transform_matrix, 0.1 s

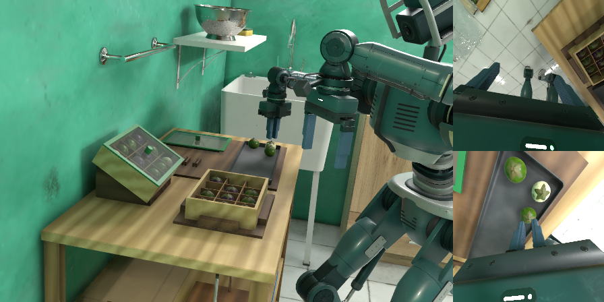R 197 -487 850, -1 0 -100, -98 -19 1, 14. L 476 223 1030, 0 0 -100, 0 -100 0, 110. Base. Camera 1053 1034 1318, -39 -87 -30, -92 38 9
right matrix: 0.189 -0.982 -0.006 0.197 -0.982 -0.189 0.003 -0.487 -0.004 0.005 -1.000 0.850; gripper: 0.014
left matrix: 1.000 0.001 0.001 0.476 0.001 -1.000 0.000 0.223 0.001 0.000 -1.000 1.030; gripper: 0.110
base: 0.000 0.000 0.000

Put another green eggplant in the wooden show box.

right matrix: 0.189 -0.982 -0.006 0.198 -0.982 -0.189 0.003 -0.487 -0.004 0.005 -1.000 0.833
